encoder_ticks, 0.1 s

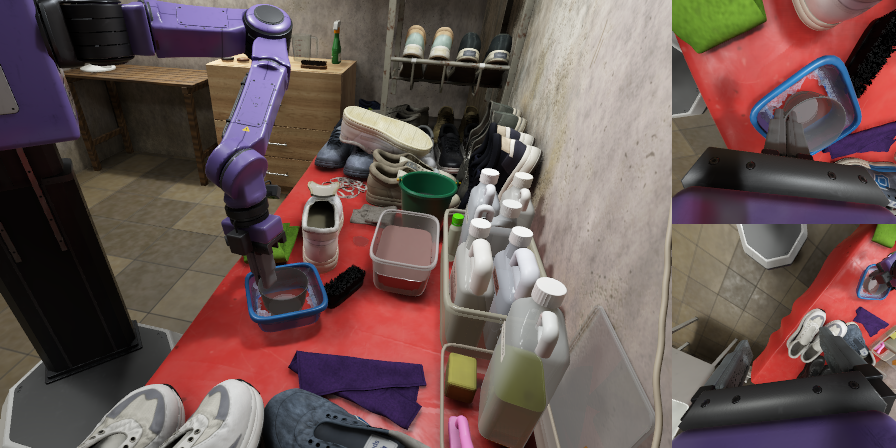R joints 145 11 64 88 112 103 -151, 424 9 447, 0 0 -100, 0 100 0, 94. L joints 93 84 57 120 -96 -72 4, 401 384 57, 14 8 -99, 86 49 16, 5. Torso joints 715. Camera 908 212 510, -71 45 -54, 52 85 2
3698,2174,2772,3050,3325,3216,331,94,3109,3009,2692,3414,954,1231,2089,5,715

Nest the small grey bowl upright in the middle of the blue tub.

3698,2173,2772,3049,3324,3216,331,94,3108,3008,2692,3413,954,1232,2088,5,715
